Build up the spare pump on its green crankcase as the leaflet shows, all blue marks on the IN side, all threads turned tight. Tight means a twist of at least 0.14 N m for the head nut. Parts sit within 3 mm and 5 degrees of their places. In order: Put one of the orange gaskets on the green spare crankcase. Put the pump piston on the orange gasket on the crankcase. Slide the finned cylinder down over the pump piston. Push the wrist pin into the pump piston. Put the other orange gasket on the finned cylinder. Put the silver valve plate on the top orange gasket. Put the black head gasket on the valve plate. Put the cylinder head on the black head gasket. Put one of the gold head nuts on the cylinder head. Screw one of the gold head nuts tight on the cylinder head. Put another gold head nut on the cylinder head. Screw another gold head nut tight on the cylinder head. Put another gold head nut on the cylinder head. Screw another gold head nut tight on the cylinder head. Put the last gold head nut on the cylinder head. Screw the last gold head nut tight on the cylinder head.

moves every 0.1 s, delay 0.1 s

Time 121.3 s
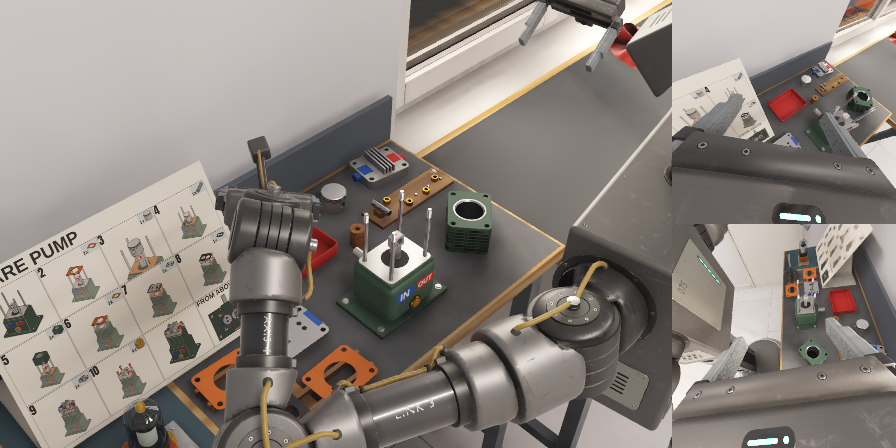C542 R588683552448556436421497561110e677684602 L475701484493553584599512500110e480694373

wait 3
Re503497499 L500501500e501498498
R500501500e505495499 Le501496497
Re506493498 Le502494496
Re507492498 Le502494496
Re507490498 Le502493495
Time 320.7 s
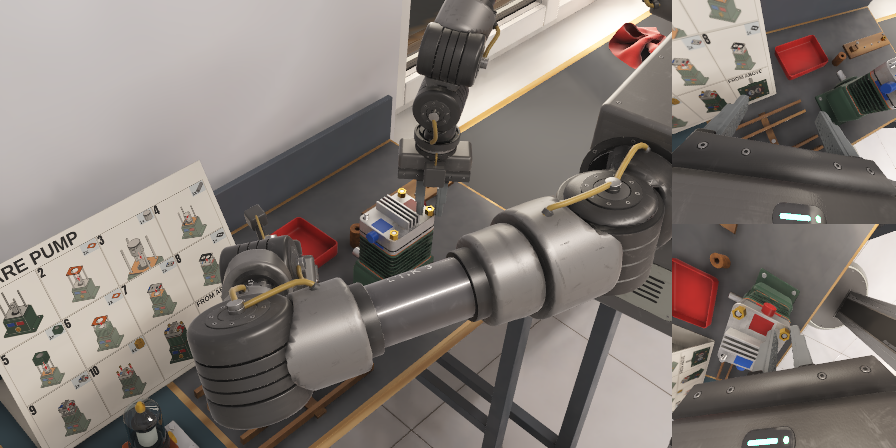C542 R538732511500600500600500492019e565629555 L475735476490575566599500515094e480655373

R500500500500443500500e499488492
R500500500500443500500
R500500500500443500500
R500500500500443500500e499488491
R500500500500444500500
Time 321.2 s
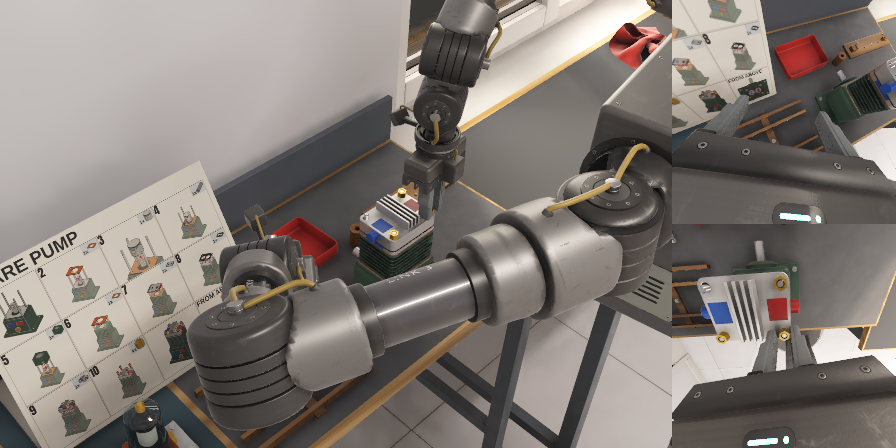C542 R538732511500600500552500585019e564624551 L475735475490575566599500515094e480655373

R501499501500443500500e500496498
R501499500500443500500
R500500500499443500500e501502503
R500500501500443500500e500503501
R500500500500445500500
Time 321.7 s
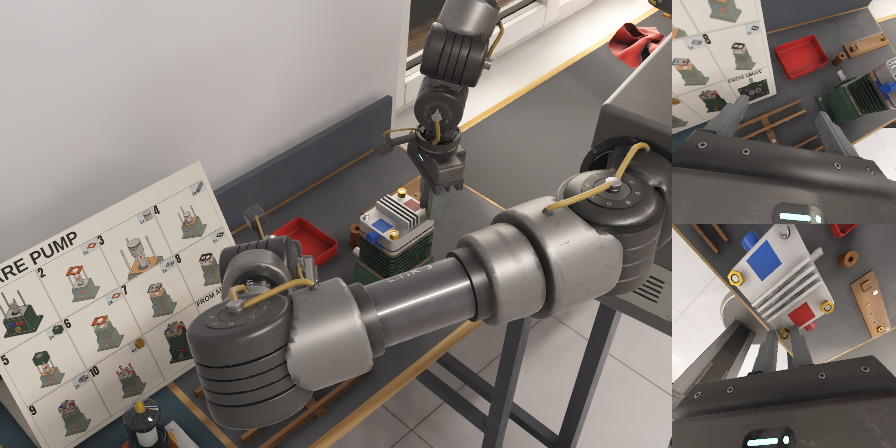C542 R538732511500600500457500590019e564621549 L475735475490575566599500515094e480655373

R500500500500454500500
R500500500500466500500e500503502
R500500500500481500500
R500500500500493500500
hold
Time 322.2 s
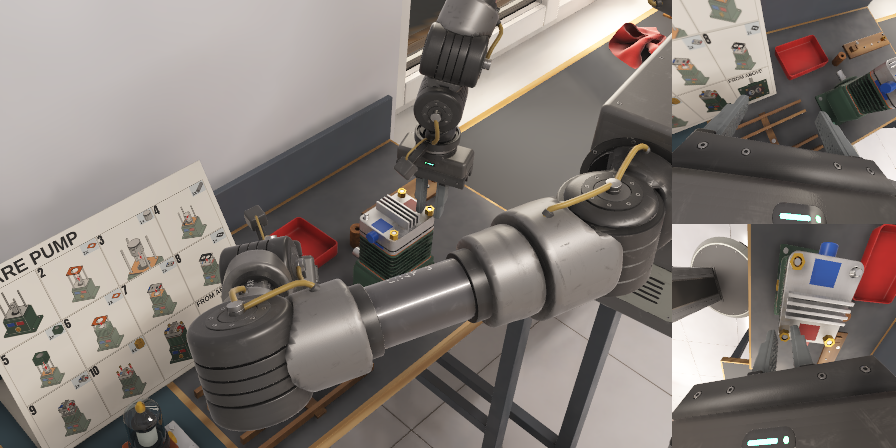C542 R538732511500600500409500542019e564622550 L475735475490575566599500515094e480655373

R501500500500500500488
hold
hold
hold
hold
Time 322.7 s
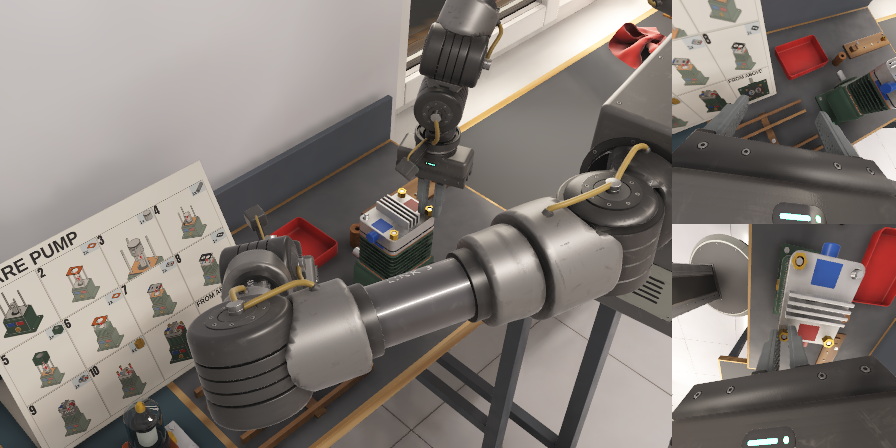C542 R538732511500600500408500540012e564622550 L475735475490575566599500515094e480655373

hold
R500500500500504500500
R500500500500522500500
R500500500500543500500
R501500500500555500500
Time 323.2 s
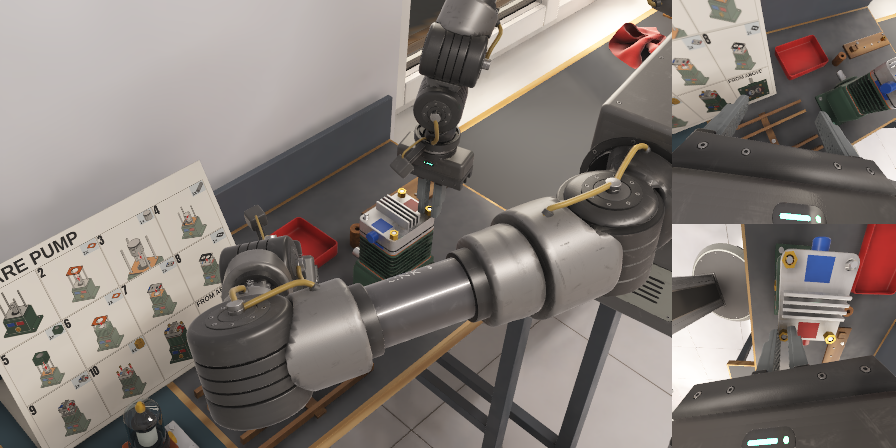C542 R538732511500600500418500557012e564623551 L475735475490575566599500515094e480655373

R501500500500558500500
R501500500500558500500
R501500500500558500500
R501500499500558500500e501510506
R501500499500558500500
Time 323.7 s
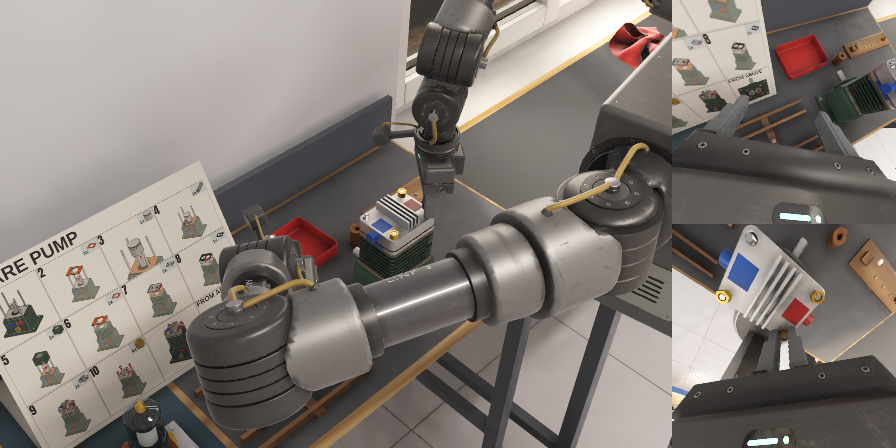C542 R538732511500600500504500600012e565629555 L475735475490575566599500515094e480655373

R501500499500558500500
R501500499500558501500
R501500499500557501500e501509505
R501500499500558500500
R501500499499558500500
